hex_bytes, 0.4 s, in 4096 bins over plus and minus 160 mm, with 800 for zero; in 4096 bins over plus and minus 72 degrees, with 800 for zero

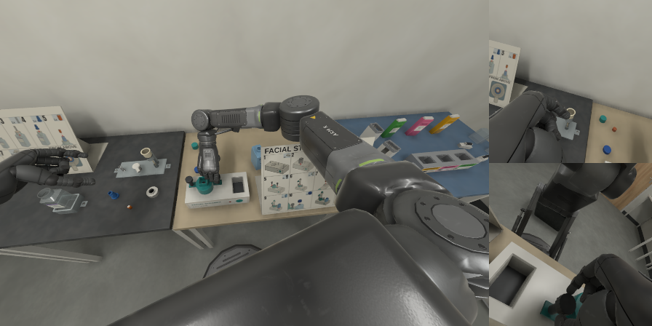R -109 560 336, 0 100 0, 7 0 -100, 18, tips 15 24 124, 15 70 126, 6 44 74, -10 40 66, -21 39 60. L -378 320 214, 57 70 43, 61 0 -79, 54, tips 16 0 125, 15 -93 126, 6 -44 74, -10 -40 66, -22 -39 59. Base. Head -23 54. Camera 689, 0 81 58, 100 0 0

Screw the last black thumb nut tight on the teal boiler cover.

7FB80480A7FB80285BE2F7FE8318008027B58008008008008008008008008008007FD7FC7FF8008008006F6800800800800800800800800800800800800800800800800800800800800
